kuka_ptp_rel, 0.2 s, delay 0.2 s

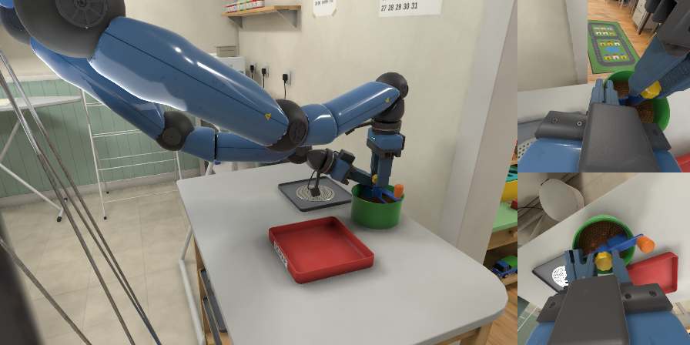R joints 1 52 51 0 -102 31, 707 -226 116, 0 0 -100, -54 -84 0, 30. L joints -29 39 45 17 -20 -19, 743 -177 82, 74 -52 -43, -58 -81 0, 6. Torso joints 681. Base. Camera -9 -698 476, 54 75 -39, 81 -59 -2

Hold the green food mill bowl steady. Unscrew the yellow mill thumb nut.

R: PTP_REL {A1 0.00, A2 -0.02, A3 0.11, A4 0.06, A5 -0.10, A6 -23.74}
R: GRIP(0.0)
L: PTP_REL {A1 -0.01, A2 -0.04, A3 0.10, A4 -0.11, A5 -0.05, A6 0.11}
L: GRIP(0.0)
